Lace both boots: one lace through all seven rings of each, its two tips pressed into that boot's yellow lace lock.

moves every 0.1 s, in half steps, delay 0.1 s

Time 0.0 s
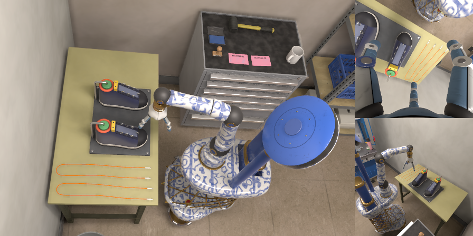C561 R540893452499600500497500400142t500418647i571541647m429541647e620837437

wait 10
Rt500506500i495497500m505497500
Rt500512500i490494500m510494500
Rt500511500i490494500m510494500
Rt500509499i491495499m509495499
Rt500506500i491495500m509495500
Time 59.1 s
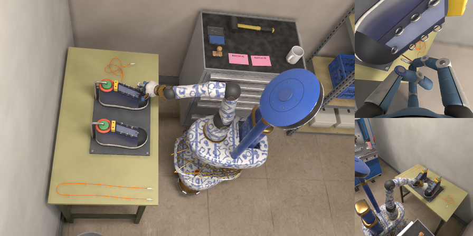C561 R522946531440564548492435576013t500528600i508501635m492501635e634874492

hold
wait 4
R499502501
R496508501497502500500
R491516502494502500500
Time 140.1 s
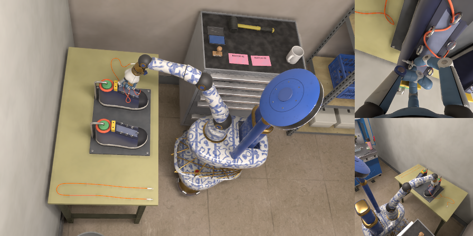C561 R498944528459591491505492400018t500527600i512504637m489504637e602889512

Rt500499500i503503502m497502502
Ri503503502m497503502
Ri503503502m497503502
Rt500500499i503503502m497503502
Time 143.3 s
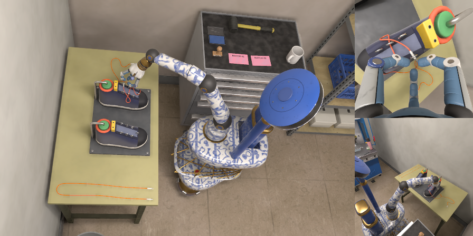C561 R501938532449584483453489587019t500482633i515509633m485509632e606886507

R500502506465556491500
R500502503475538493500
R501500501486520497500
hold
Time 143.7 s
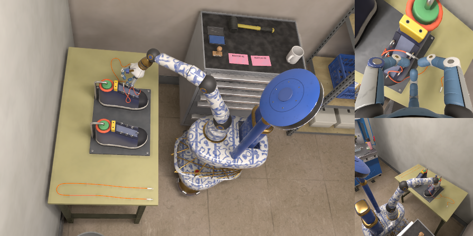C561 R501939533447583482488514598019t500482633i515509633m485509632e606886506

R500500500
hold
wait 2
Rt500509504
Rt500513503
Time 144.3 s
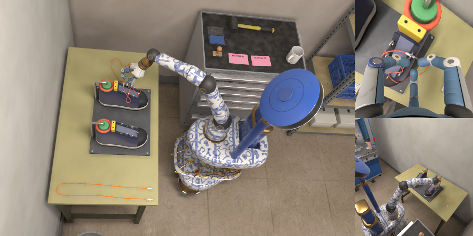C561 R501939533447583482489515598018t500483633i515509633m485509632e606886506

Rt500519494
Rt500522486
Rt500521485
Rt500519483
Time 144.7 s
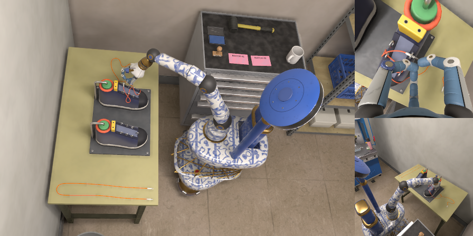C561 R501939533447583482489515598011t500506627i515509633m485509632e606886506

Rt500517481
Rt500513482
hold
hold
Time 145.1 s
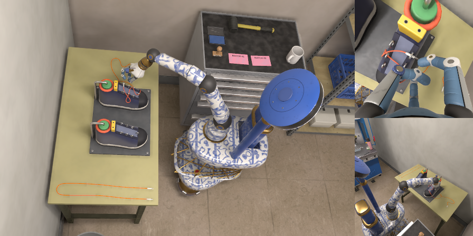C561 R501939533447583482489515598024t500526605i515509633m485509632e606886506

R497502497500498500500
R493506493503496500500
R488512490504496499500
R485516489504496499500t500500501
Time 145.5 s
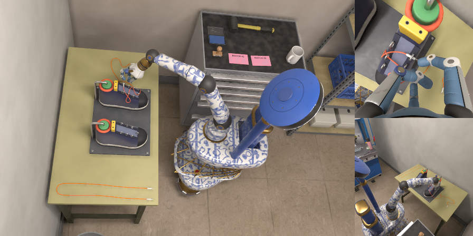C561 R500940532448583482487513598026t500528602i515509633m485509632e605886506

R486516494503496500500
R490516498
R492512500
R494506500t500500498
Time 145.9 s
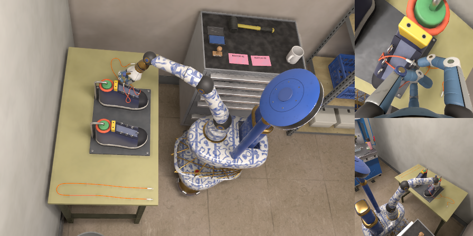C561 R497944531448584482485512598026t500528603i515509633m485509632e602887506

hold
R500500500t500500498
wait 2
Rt500500501i492496502m508496502
Ri491495500m508495501
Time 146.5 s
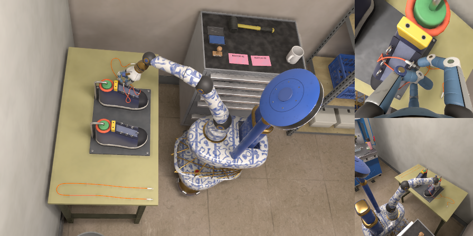C561 R497944531448584482485512598025t500528600i515508633m485508632e602888506

Rt500500502i490495499m509495499
Ri489494495m511494495
Ri489494494m511494494
Rt500500498i489495493m511495494
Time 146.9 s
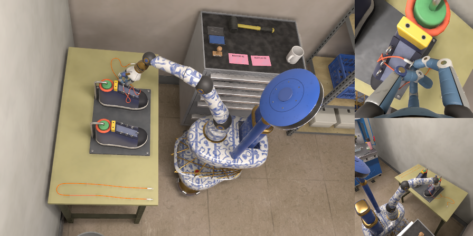C561 R497944531448584482485512598013t500528603i507503633m493503633e602888506

hold
Rm510498494
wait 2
R501500501
R501498507
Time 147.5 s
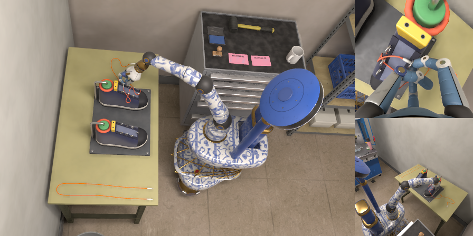C561 R497944531448584482485512598012t500528600i507501634m493501634e602888506

R502494520
R503492533499502499500
R509492549497508494500
R519496559493520487500
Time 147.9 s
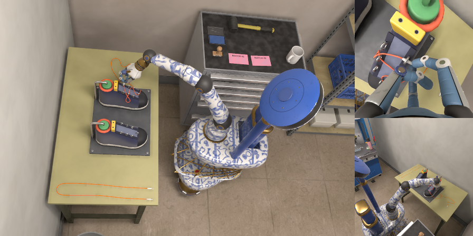C561 R497943535448584482486512598012t500528601i507500634m493500634e601889508

R531506564485540475500
R541520565480558464500
R556528558482572457500
R566532548485580454500
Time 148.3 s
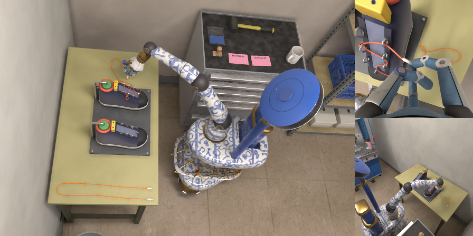C561 R504945549460590486516522596012t500528600i507500634m493500634e597893513

R573532539491586454500
R575534534495586456500
R574530530502584460500
R567528528506578465500
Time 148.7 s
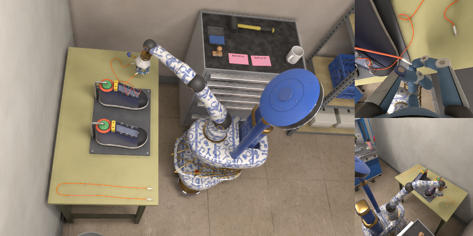C561 R520952559485599495576514564012t500528600i507500634m493500634e593896512

R549522520507558472500
R532514514506536483500
R515506505505516490500
hold
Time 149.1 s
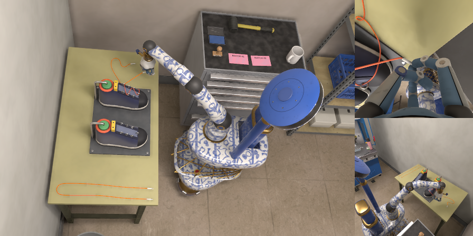C561 R532957564504600501597496524012t500528600i507500633m493500634e590898510

hold
R500500500500500500500
hold
hold
R506514503
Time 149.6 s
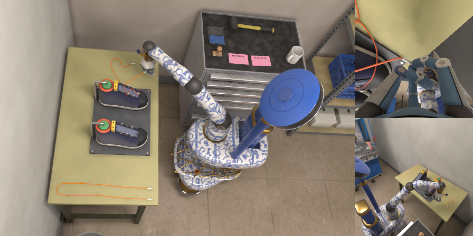C561 R532957564506600502597494522012t500528600i507500633m493500634e590898510

R514532509
R522554515
R528572518
R525576515
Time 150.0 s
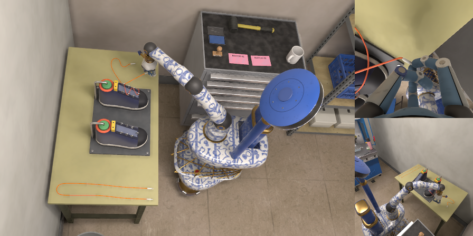C561 R535964566506600501597494522012t500528601i507500633m493500634e590897509

R512570508
R489552494
R467534482
R463522477
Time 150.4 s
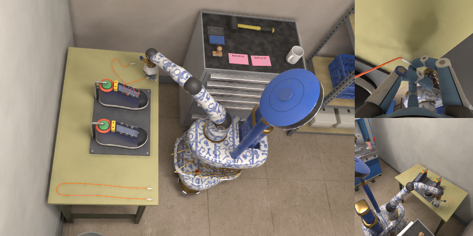C561 R537979567506600501597494522012t500528600i507500633m493500634e588899510

R467514482
R479510489
R492506497
hold
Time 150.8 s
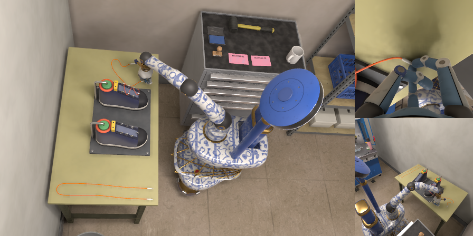C561 R530983563506600502597493522012t500528600i507500633m493500634e584903509

R500502500
hold
hold
Ri494499497m505500497
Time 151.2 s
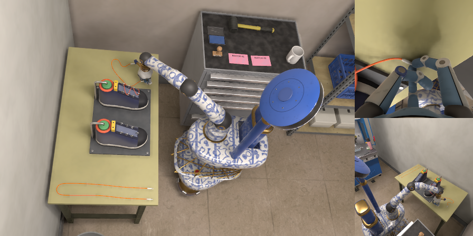C561 R530983563506600502597494522012t500528600i507500633m493500633e584903509

Ri499500500m501500500
Rt500499501i501501500m499501500
R500498500t500498501i502501500m499501500
R500492500t500497501i502501499m498501499
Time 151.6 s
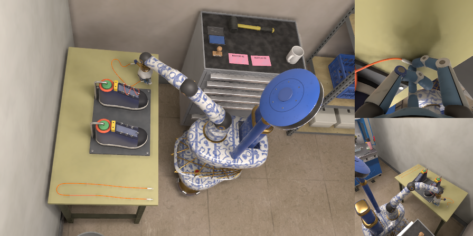C561 R530983563506600502597494522013t500528601i508500634m492500634e584903509

R500486500t500495504i502502500m497502500
R500478500499492501500t500482517i506505499m494505499
R500472500499482501500t500468525i509508499m491508499
R497474500499462501500t500471521i506506499m494506499
